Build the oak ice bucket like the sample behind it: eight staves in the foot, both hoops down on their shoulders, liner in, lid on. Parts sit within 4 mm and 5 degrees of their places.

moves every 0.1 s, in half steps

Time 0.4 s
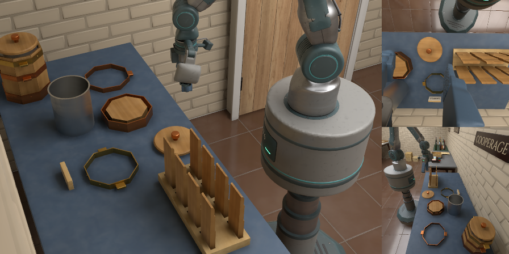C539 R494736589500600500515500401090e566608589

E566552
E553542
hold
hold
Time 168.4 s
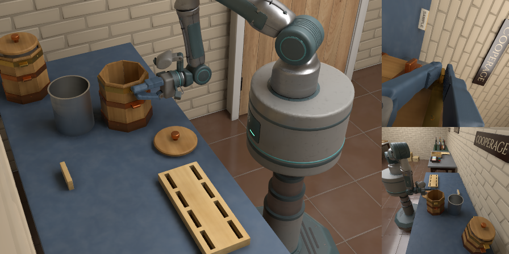C539 R448764626411499454502400498009e500670658

hold
R502496498500500500513
R504494498
hold
hold
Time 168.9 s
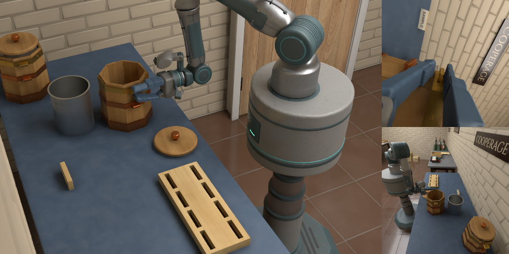C539 R448764626411499454502400498022e501669658

hold
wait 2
R504496494
R508496490
R515494484
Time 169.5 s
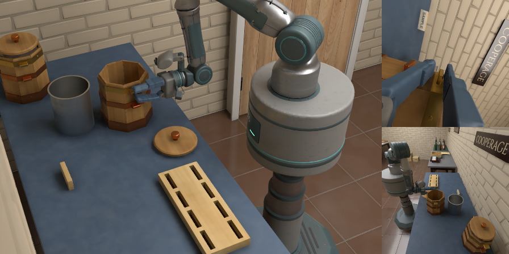C539 R449764625411499454502400498023e500669658

R521492479
R525484473
R523474473
R515456474502498498500
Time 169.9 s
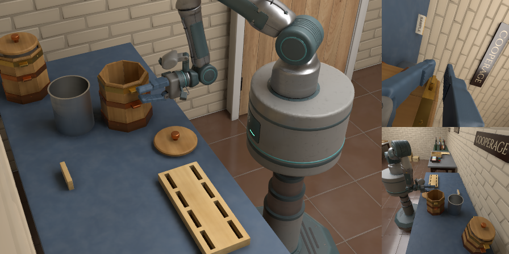C539 R453760620411499454502400498023e500667655

R503440480502498496500
R487430486504500490500
R472432491509502484500
R458450498511508478500
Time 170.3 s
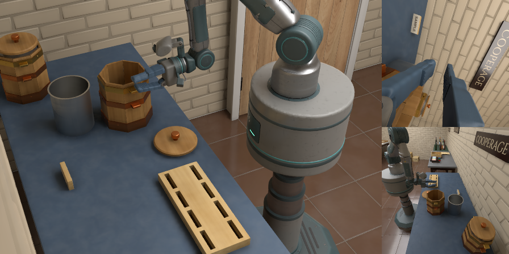C539 R450748618411507454495400494023e508648647

R448472510511516472500
R442490523509526466500
R442498535506536464500
R446500547500546462500
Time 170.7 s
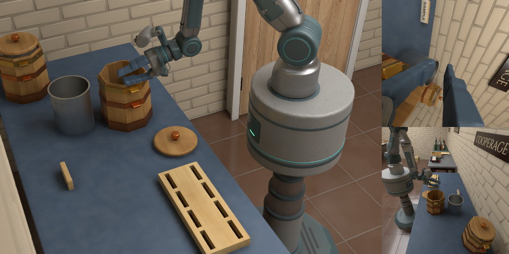C539 R436745624409533474467406493023e517632634

R452500552492552463500
R460498547485556464500
R466498535477556465500
R472500515474550465500
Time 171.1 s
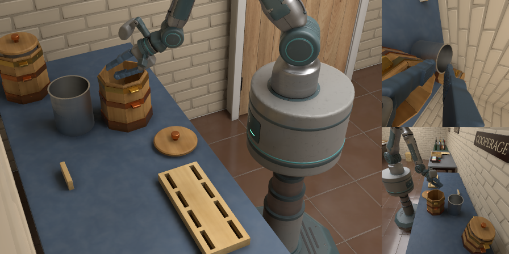C539 R427745632417555502447419523023e524625624

R471502496472542467500
R469504479473534467500
R465504468474528467500
R462506464476522466500
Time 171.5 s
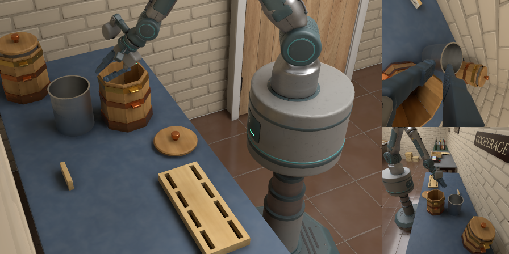C539 R419746628434575507438440551023e524624618

R459506464477518467500
R456506473480516467500
R455506479485518467500
R453510485488520466500
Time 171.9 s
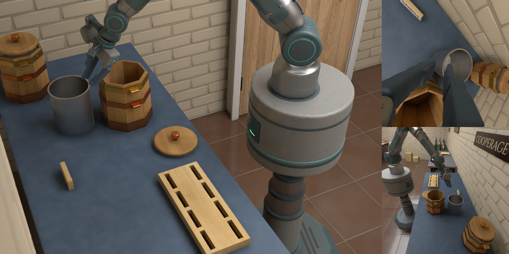C539 R409748622455589503434464566023e516630616

R454512490489520465500
R459514498489522467500
R463516503491522470500
R471520508493524469500
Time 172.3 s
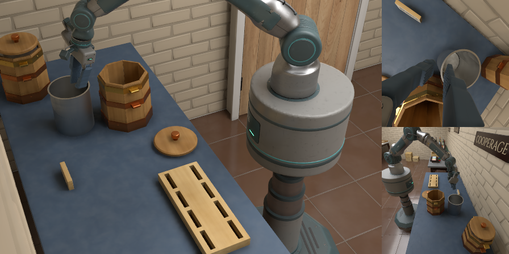C539 R401752622475597501439483577023e502645616

R479522509494524471500
R488522511495520475500
R495522508498516480500
R500520507499512486500
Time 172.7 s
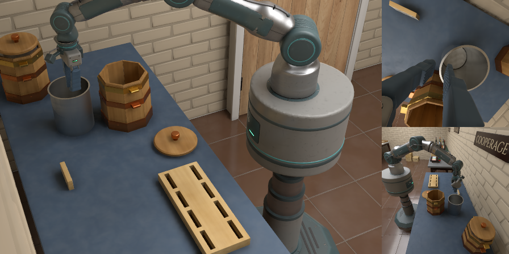C539 R397758624496600500450498587023e492662617

R502516504499508490500
R503510502500506496500
R504506500501502498500
hold
